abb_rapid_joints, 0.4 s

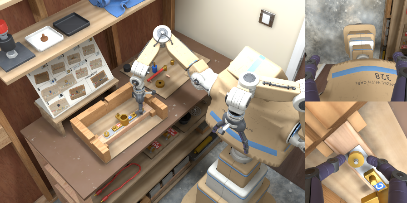R joints 12 117 -31 118 -61 15 66, 215 -547 71, 0 0 -100, 69 72 0, 37, tips 0 -27 146, 0 26 146. L joints 170 -11 -124 76 -66 86 -100, 280 44 395, 0 0 -100, 0 -100 0, 126, tips 0 75 146, 0 -74 147. Torso joints 487. Base. Camera 995 382 1446, -46 -49 -74, -70 72 -4
T_ROB_R: MoveAbsJ [12.2,117.0,-30.9,118.5,-61.1,14.8,66.1], vmax, fine, tool0;
T_ROB_R: g_MoveTo 37.0;
T_ROB_R: Set_thumb [0.0,-27.2,145.7];
T_ROB_R: Set_index [0.0,26.5,146.1];
T_ROB_L: MoveAbsJ [169.8,-11.3,-124.2,75.7,-66.4,86.4,-99.9], vmax, fine, tool0;
T_ROB_L: g_MoveTo 126.1;
T_ROB_L: Set_thumb [0.0,74.6,146.0];
T_ROB_L: Set_index [0.0,-74.1,146.5];
Set_torso [487.3];
Set_base [0.0,0.0,0.0];

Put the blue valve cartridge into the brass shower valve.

T_ROB_R: MoveAbsJ [14.3,120.2,-30.3,118.8,-62.4,18.6,65.8], vmax, fine, tool0;
T_ROB_R: g_MoveTo 32.9;
T_ROB_R: Set_thumb [0.0,-24.8,145.7];
T_ROB_R: Set_index [0.0,23.9,146.1];
T_ROB_L: MoveAbsJ [169.8,-11.2,-124.2,75.7,-66.5,86.3,-99.9], vmax, fine, tool0;
Set_base [-0.1,0.0,0.0];
